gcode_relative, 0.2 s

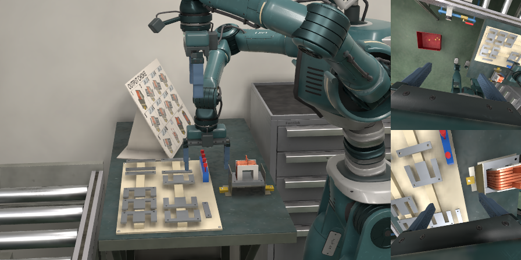R 376 -184 92, 0 -7 -100, -100 -1 0, 104. L 430 234 442, 0 0 -100, 0 -100 0, 110. Base. Camera 515 1585 788, -6 -95 -31, -100 6 -1

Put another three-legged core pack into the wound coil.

T1 G91 G1 X35.8 Y-25.0 Z-8.9
